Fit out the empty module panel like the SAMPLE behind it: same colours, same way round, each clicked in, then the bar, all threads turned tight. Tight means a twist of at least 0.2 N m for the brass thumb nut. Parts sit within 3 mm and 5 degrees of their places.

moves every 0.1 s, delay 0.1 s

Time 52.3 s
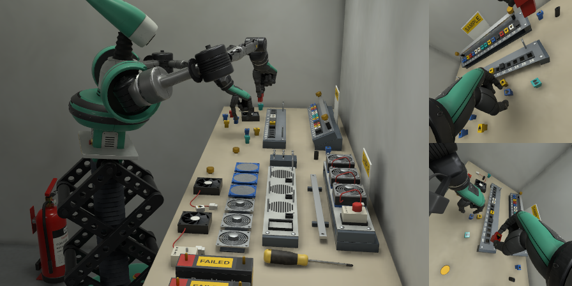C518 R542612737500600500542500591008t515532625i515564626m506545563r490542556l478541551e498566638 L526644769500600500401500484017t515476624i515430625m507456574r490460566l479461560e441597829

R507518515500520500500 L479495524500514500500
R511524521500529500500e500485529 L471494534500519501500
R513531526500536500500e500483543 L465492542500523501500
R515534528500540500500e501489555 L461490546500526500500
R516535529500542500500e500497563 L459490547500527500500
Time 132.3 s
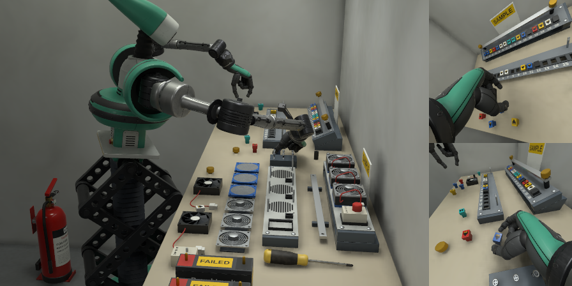C518 R557659711444575537555500583023t515520624i516572626m507544570r490541561l478540555e513601617 L528627796500600500404500472019t515477624i515429625m506457574r490460566l479461560e431578835

Rm500499504
R500498500l500500502
R500496500r500500502l500500502
R500491500499500499500
R499485500498500497500r500501501
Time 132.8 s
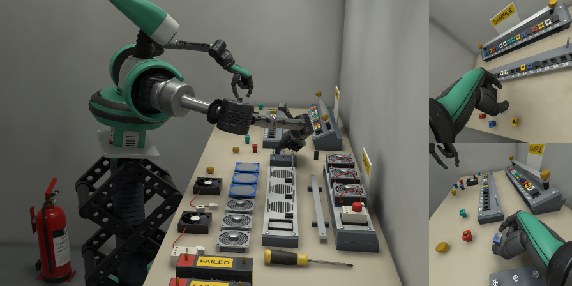C518 R557657711445575536555500583022t515521624i516572626m507543574r490539565l478540558e513600617 L528627796500600500404500472019t515477624i515429625m506457574r490460566l479461560e431578835

R498481500496500493500m499500501r500501501l500500501
R497480501492500487500
R497482502488500481500
R496485503485500476500l501499501
R495488503483500475500e497471497
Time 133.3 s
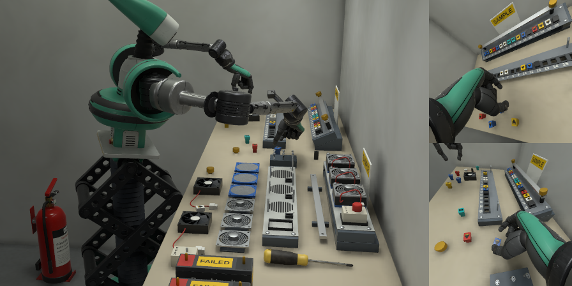C518 R557649711467592522555500583022t515521624i516573626m506543574r490540566l478540559e511591613 L528627796500600500404500472019t515477624i515429625m506457574r490460566l479461560e431578835

R495489503484500475500e499471502
R496491502486499478500e499478502
R498493501490500484500
R499496501494500490500i499500500
hold
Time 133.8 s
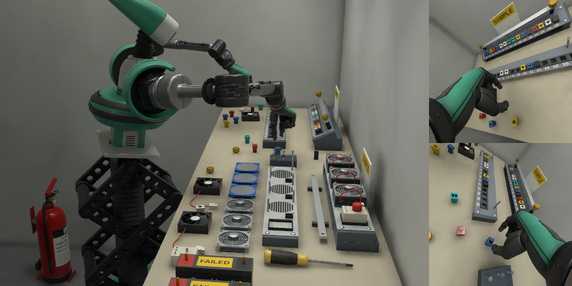C518 R557645712498600501555500583022t515521624i516573626m506543574r490540566l479539560e510582614 L528627796500600500404500472019t515477624i515429625m506457574r490460566l479461560e431578835

hold
hold
L498504506500505500500t500499500i500501500
L496510514500512500500t500496500i500503500
L493520526500522500500t502485497i502515497m500500498r500500498l500499498
